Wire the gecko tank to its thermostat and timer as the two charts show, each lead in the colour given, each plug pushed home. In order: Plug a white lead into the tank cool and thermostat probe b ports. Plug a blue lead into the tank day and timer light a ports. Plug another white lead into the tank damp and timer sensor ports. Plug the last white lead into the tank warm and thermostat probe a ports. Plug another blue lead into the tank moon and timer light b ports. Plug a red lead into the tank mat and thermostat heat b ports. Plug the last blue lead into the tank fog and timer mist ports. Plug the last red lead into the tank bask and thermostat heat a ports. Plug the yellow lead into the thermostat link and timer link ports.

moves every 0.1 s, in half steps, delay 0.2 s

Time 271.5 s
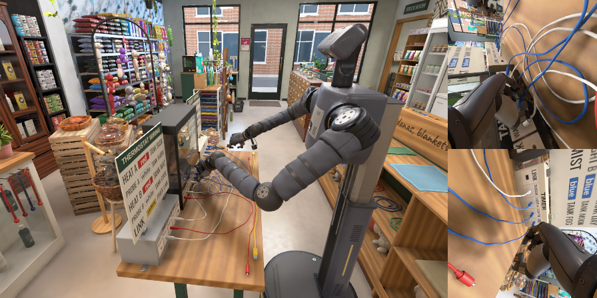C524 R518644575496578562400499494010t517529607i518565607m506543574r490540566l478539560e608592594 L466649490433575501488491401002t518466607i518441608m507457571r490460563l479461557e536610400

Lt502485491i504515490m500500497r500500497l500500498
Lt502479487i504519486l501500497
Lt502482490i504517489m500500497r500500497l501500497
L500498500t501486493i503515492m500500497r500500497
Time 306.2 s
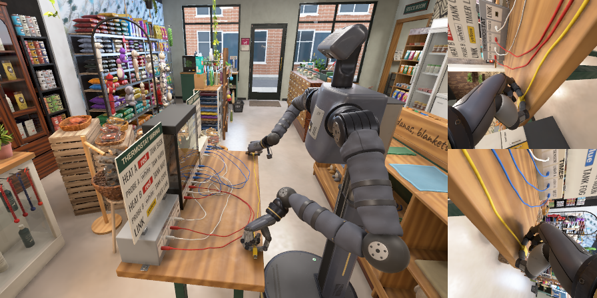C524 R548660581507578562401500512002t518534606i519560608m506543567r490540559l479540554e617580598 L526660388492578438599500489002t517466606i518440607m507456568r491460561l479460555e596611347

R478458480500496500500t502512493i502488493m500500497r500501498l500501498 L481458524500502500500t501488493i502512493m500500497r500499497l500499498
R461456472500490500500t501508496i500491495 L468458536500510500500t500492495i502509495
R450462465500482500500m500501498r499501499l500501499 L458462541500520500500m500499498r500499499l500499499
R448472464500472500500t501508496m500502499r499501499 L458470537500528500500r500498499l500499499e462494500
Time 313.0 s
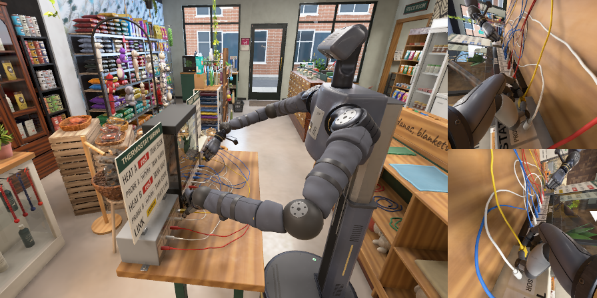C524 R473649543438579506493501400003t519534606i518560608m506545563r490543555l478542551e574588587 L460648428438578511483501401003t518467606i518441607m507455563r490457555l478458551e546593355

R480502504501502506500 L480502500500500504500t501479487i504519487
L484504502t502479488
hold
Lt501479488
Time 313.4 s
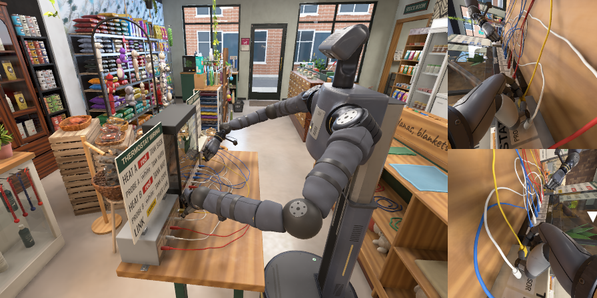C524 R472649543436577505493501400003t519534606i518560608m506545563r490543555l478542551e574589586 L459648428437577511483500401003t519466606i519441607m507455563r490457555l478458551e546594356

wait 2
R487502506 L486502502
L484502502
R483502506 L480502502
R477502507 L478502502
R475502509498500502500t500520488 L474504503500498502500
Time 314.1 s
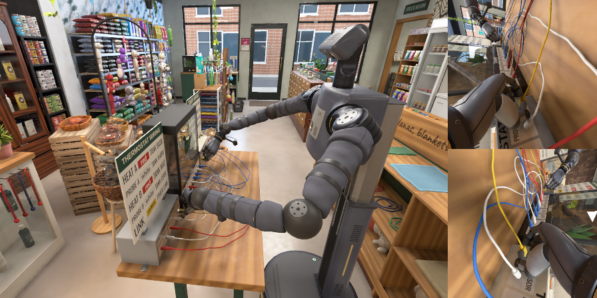C524 R472649543436577506493501400003t519534606i518560608m506545563r490543555l478542551e573589586 L458648428436576511483500401003t519466606i519441607m507455563r490457555l478458551e546594357

R473504509499500506500 L474504503500498504500
R475506507501502512500 L476504503501500510500
R479504508502502514500 L480504500504500514500
R483504508501500510500 L484502500503500510500
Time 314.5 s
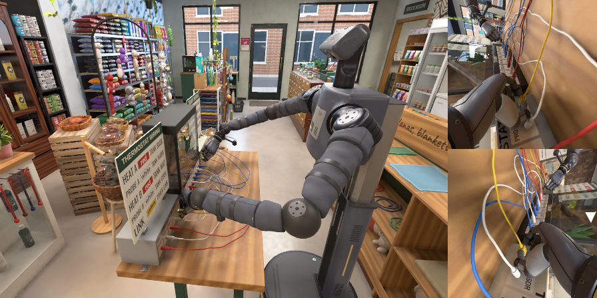C524 R470649543435576505493500400003t521534606i518560607m506545563r490543555l478542551e573590585 L457648428435575511484500401003t520466606i519441607m507455563r490457555l478458551e545595358

hold
L484502502500498502500
hold
hold
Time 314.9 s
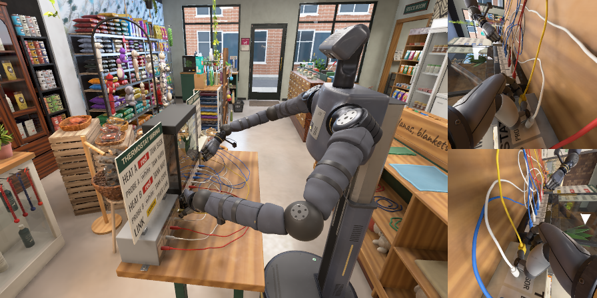C524 R469649543430571506493501400003t520534606i518560607m506545563r490543555l478542551e575591585 L456648428431571512483500401003t520466606i519441607m507455563r490457555l478458551e547596357

L486502500
hold
hold
hold
R496502502t499511494i502489494 L494500501t499489494i501511494
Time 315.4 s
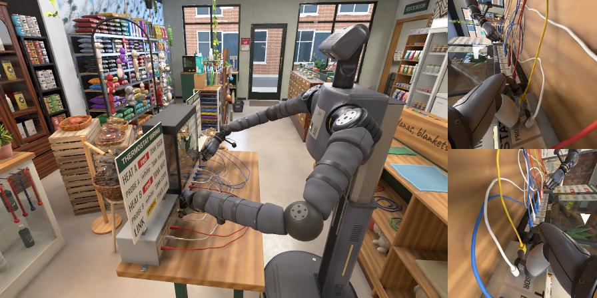C524 R469649543429571506493501400003t520534606i518560607m506545563r490543555l478542551e574591585 L456648428430571512484500401003t520466606i519441607m507455563r490457555l478458551e547596357

R502500500t500500499i500499500 L500500500t501500500i500501500
R504502500t500498500i500501500 L502500500t500502500i500499500
R506502499500500498500t500497500i499503500 L502500500500500498500t501503501i501497500
R508502501499504494500i500503500 L506502499499496494500t500503501i500497500
R512502501497506492500t501497501e501484508 L508504499499494492500t500503500e495486494
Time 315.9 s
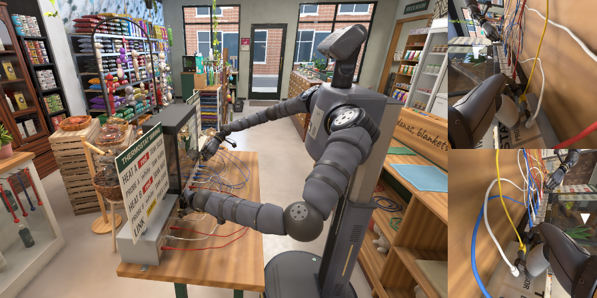C524 R469649543429571506493501400004t519534606i518560608m506545563r490543555l478542551e575591586 L456648428430570512484500401004t519467606i519441607m507455563r490457555l478458551e548596356

R512502501497506492500t501497501 L510504499499494492500
R510504501 L508502497499496494500t502502499
R506504501500502496500t502496500 L506504497t502502500
hold
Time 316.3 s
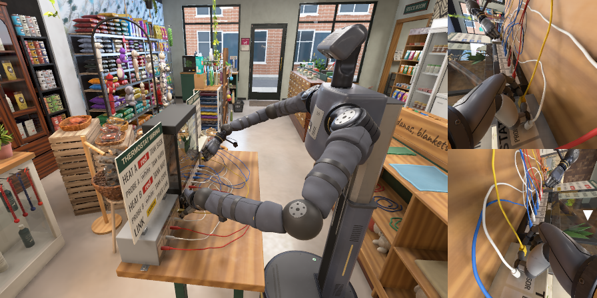C524 R471649543433574508489500401007t519533606i518563608m506545563r490543555l478542551e575588587 L458649428433574509487500401007t518469606i519438607m507455563r490457555l478458551e547593355

Lt502503501
Rt501497501
Rt498501501i500496500m500498511r500497511l501497509 Lt499498501i500503501m500501512r500503511l501503509
Rt497503501i500495500 Lt498497501i500504501
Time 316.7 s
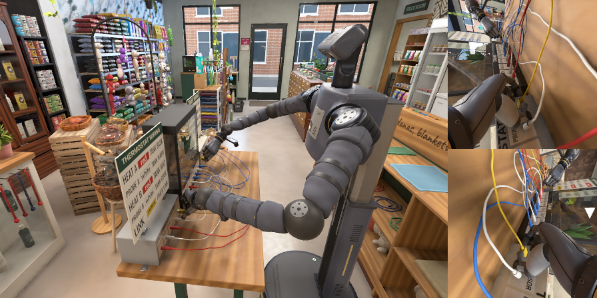C524 R472649543434575508488500401008t520531605i518563608m506545563r490543555l478542551e575588587 L459649428434575508488500401008t520470606i519438607m507455563r490457555l478458551e547593355

Lt498496500i500504500
Rt498503500i500501500 Lt498496500i499500500
Rt500502499i501496498 Lt499497498i500504498m499500500r501500500
Rt501510495i503488494m500500498r500500497l500501498 Lt500489494i502512493m500500497r500500497l501499498
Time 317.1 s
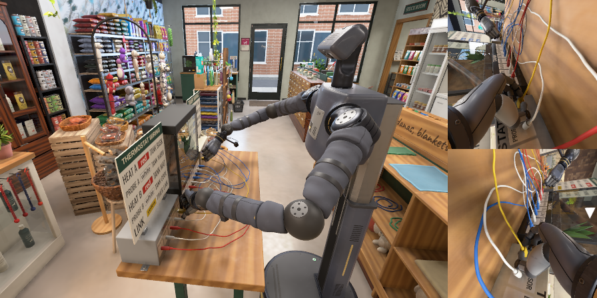C524 R472649543434575508488500401004t518533606i518560608m506543573r490540566l479539559e575588587 L459649428434575508488500401004t519467607i518440608m507456574r490460566l479462559e547593355

Rt502517490i504481489m500500497l501500497 Lt502482489i504519488
Rt502520488i504480487m500500497 Lt502480488i504520487m500500497r500500497l501500497
Rt502521487i503479486m500500497r500500497l501501497 Lt502479487i505521486m500500497r500500497l501500497
Rm500500497r500500497l501500497 Lt501483490i503518489m500500497
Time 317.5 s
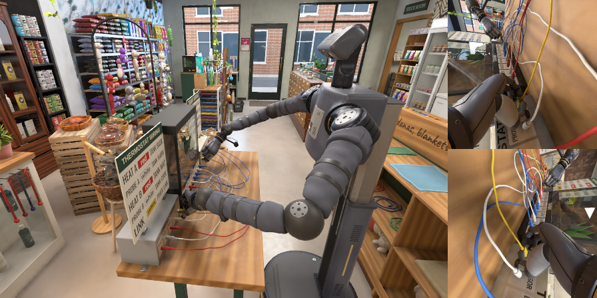C524 R472649543434575508488500401003t519534606i519559608m506543571r490540564l479539557e575588587 L459649428434575508488500401003t518466606i518441608m507456572r490460564l479461558e547593355

Rm500500497 Lt500487493i502514492m500500497r500500497l500500498
R500500502m500500497r500500497l500500498 L498498500t500491495i502511494m500500497r500500497l500500498
L500498500t500489494i500512493m500500497l500500498
R496500502t503521486m500500497r500501497l500501498 L496498502t501487493i498513492m500500497r500499497l500499498
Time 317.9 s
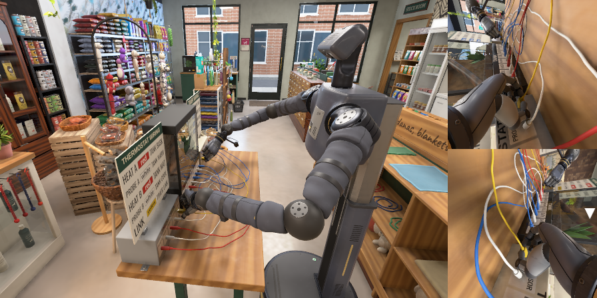C524 R472649543434575508488500401002t518534607i518559609m506543568r490540561l480539554e575588587 L458649427434574508488500401002t519466606i523442608m506456568r490460561l479461555e547593355

R492500503 L492498501t502485491i501515490m500500497l500499498
R490500503 L490500499t503482490i504517489
Rm500501498r499501498l500501499 L488500499t502480488i504519487m500499498r500499499l500499499
L488500499500498500500t502478487i504520486l500499499
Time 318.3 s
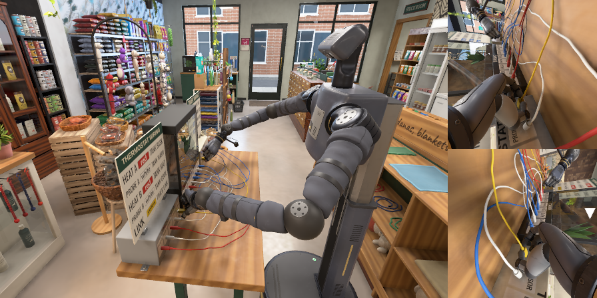C524 R472649543434575508489500401002t518534607i518559609m506543565r490541558l479540552e575588587 L459649428434575508488500401003t518467606i519441608m507456564r490459558l479460552e547593355

hold
Lr499499499l500499499
R490502503m500501499r500502499l500501499
hold
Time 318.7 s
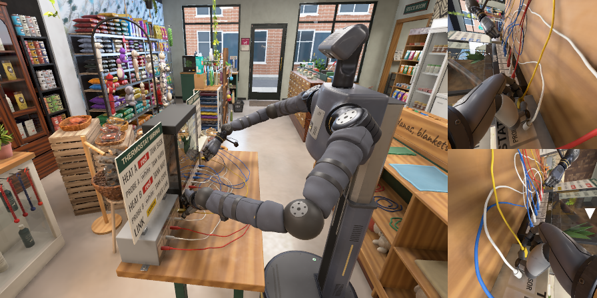C524 R472649543434575508489500401003t518534607i518559609m506544563r490542556l479541551e575588587 L459649428434575508488500401003t519467606i519441608m506455563r490459557l478459551e547593355

R487502506
R481502506
R479502506
R479502506
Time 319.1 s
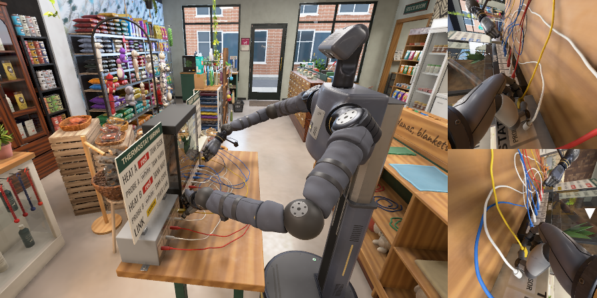C524 R472649543434575508489500401003t519534606i518560609m506545562r490543556l478542550e575588587 L459649428434575508488500401003t519467607i519441608m506455563r490458556l478458551e546593355

hold
hold
L488500497
hold
L484500498
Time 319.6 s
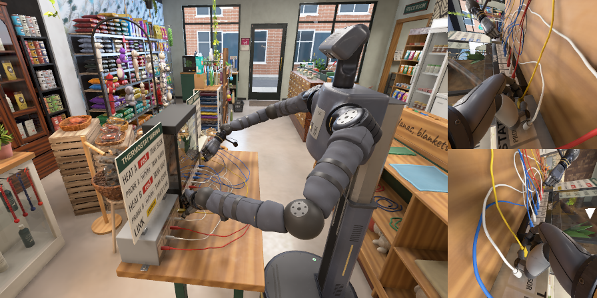C524 R471649543434575508489500401003t520534606i518559608m506545562r490543556l478542550e574589586 L459649428434575508488500401003t519467607i519441608m506455563r490458556l478458551e546593356

L480500498
L478500498
L475500497500498504500
R481504506 L477500496501498508500
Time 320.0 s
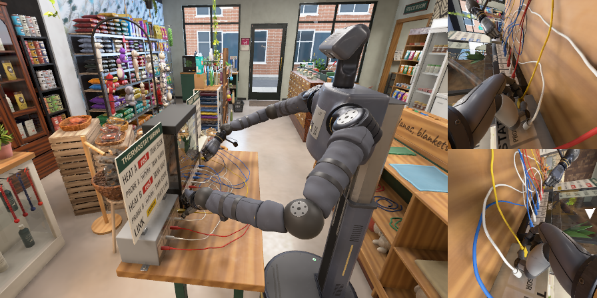C524 R471649543434575508489500401003t520534606i518559608m506545562r490543556l478542550e574589586 L458649428434575508488500401003t519467607i519441608m506455563r490458556l478458551e546594356

L480500498501500512500
Rt501520488
hold
hold
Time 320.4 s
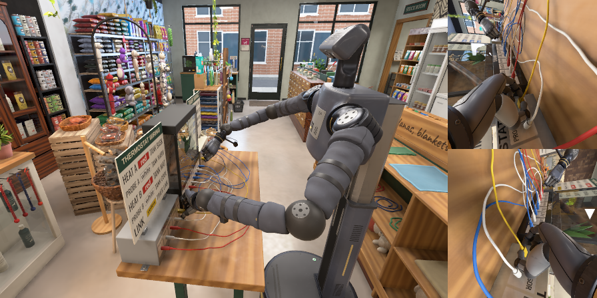C524 R471649543434575508489500401003t520534606i518559608m506545562r490543556l478542550e574589586 L458649428430571509487500401003t519467606i519441608m506455563r490458556l478458551e547595356

R490502503500500500500t500511495i502488494
R500500500t500501500i500499500
R500502500t500498500i500501500
R500500500t501496501i500503500 L479498496
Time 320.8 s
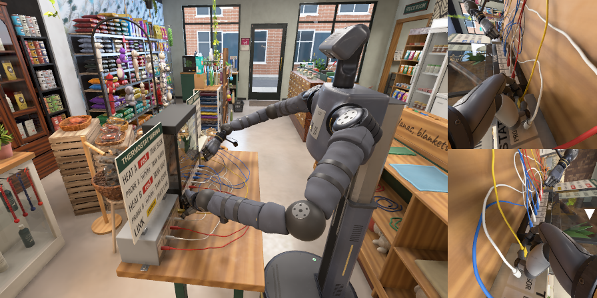C524 R471649543434575507489500401003t520534606i518559609m506545562r490543556l478542550e574589586 L458649428430571509487500401003t520467606i519441608m506455563r490458556l478458551e547595356

R506488497t500496500i500504500
R512476497t500498499
R525462493t499500499i500502499m500499504r500499502l500499501
R536452482t498500500m500499506r500498506l501498505
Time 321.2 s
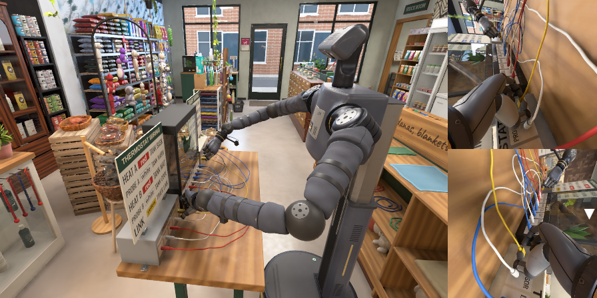C524 R473646543434575508489500401009t520530607i518563609m506545562r490543556l478542550e575587588 L458649428430571509487500401003t520467606i519441608m506455563r490458556l478458551e547594355

R524458449502500500500r500498504l500498504
R506472413506500497500m500500506r500497504l501498506
R490484394506500497500t499500500m500500506r500498504e449494478 L479498496502498502500
R482492393506500499500m500499505l501500504e442510464
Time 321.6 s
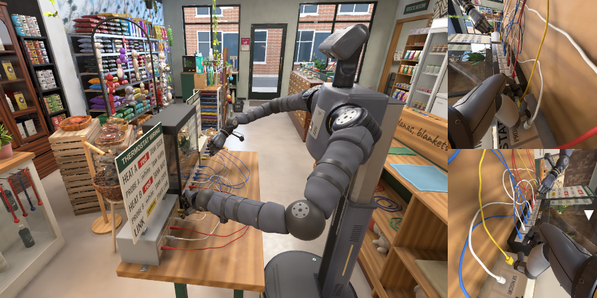C524 R480637535434575509489502401009t518530606i518564608m506544568r490541560l478540554e579581592 L458649428430571509487500401003t520467606i519441608m506455563r490458556l478458551e547595355

R478498394506500499500l500500502
R472506398506502499500r500500502l500500502
R462526416m500500501
R455544437504500498500
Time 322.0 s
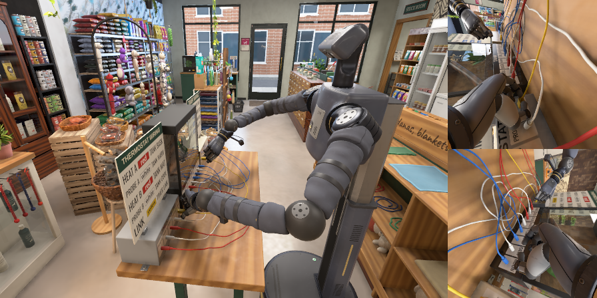C524 R476635509434574513489507401008t518530606i518564608m506543574r490539564l478539559e564585581 L458649428430571509487500401003t520467606i519441608m506455563r490458556l478458551e548594355

R462548468r500501501
R475542493
R484536502
R488530503
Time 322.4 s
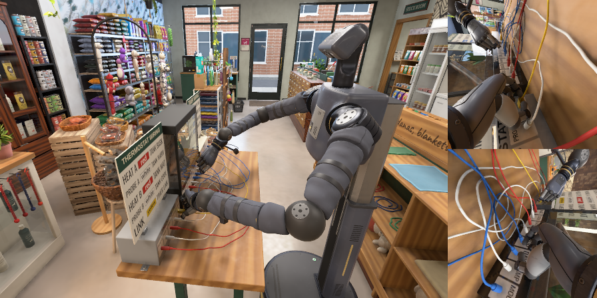C524 R469644500435575515489509401008t518530606i518564608m506543574r490540566l478539560e556591571 L458649428430571509487500401003t520467606i519441608m506455563r490458556l478458551e548594355

R490522501
R492514499
R494508501
hold
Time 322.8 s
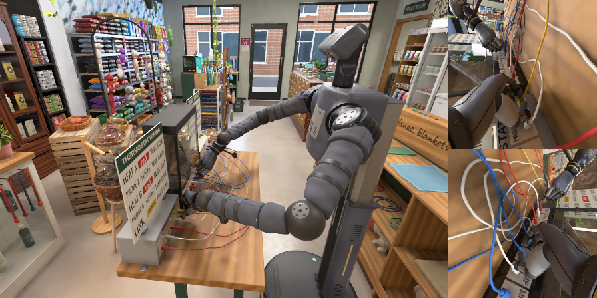C524 R468648501435575514489509401008t518530606i518564608m506543574r490540566l479539560e556592570 L458649428430571509487500401003t520467606i519441608m506455563r490458556l478458551e548594355

R494504501500500500500
hold
R494504501i499500500
R492508501
R488510503
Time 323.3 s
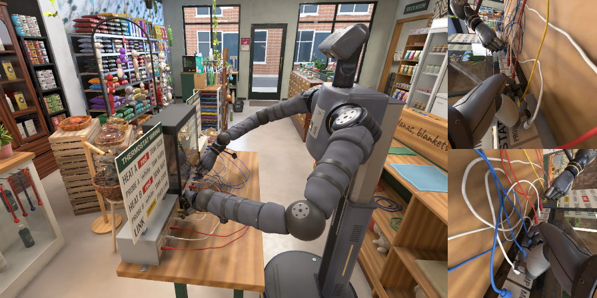C524 R468649501435574514489509401008t518530606i518564608m506543574r490540566l479539560e556592570 L458649428430571509487500401003t520467606i519441608m506455563r490458556l478458551e548595355

hold
hold
R490506501t499504501i500497501
Ri500496501
Rt499505500i500495500
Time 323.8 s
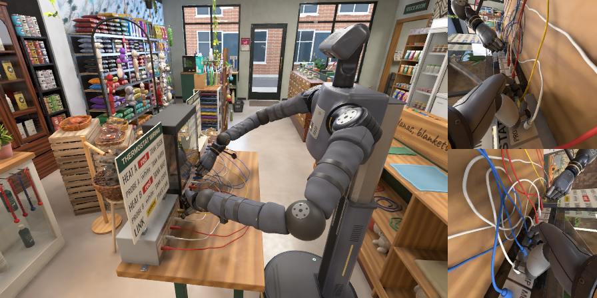C524 R467649501435574514489509401007t518530606i518563607m506543574r490540566l479539560e556592570 L458649428430571509487500401003t520467606i519441608m506455563r490458556l478458551e547595356

Ri501494500
Ri501494500
Rt501500498i501497498
Rt502509494i502490493m500500497r500500498l500501498
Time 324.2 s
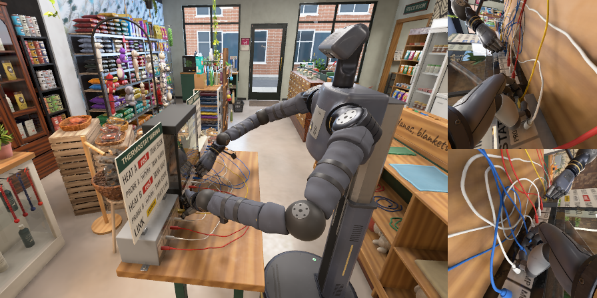C524 R467649501435574514489509401001t517535607i518558608m506543574r490540566l479539560e556592570 L458649428430571509487500401003t520467606i519441608m506455563r490458556l478458551e548595355

Rt503517489i504483487r500500497l501500497
Rt503520488i504481486m500500497
Ri505479485m500500497r500500497l501501497
Rt504521488m500500497r500500497l501500497
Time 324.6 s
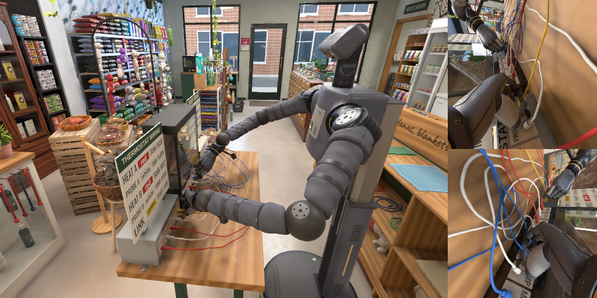C524 R467649501435574514489509401001t517535605i518557608m507543572r490540564l478539558e555592569 L458649428430571509487500401003t520467606i519441608m506455563r490458556l478458551e548595355

R500500500m500500497
R504498500m500500497r500500497l500500498
R500500500
R496500500t504520486m500500497r500501497l500500498
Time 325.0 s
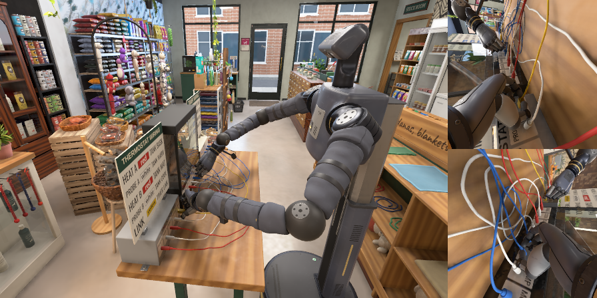C524 R467649501435574514489509401000t517535606i518557609m507544569r490540561l479540555e556592570 L458649428430571509487500401003t520467606i519441608m506455563r490458556l478458551e548595355

hold
R494502501m500500497l500501498
hold
Ri505479483m500501498r499501499
